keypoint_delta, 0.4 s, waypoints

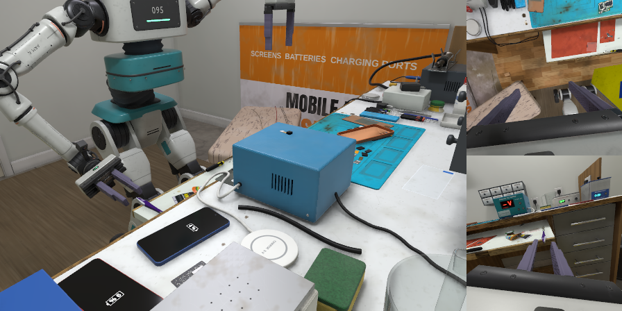R -281 444 729, 76 8 -64, -63 33 -70, 34. L 165 139 1262, 0 100 0, -63 0 -77, 128. Camera 449, -1 42 91, 100 3 0

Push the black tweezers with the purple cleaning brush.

R499503500498537500507451501 L500500500
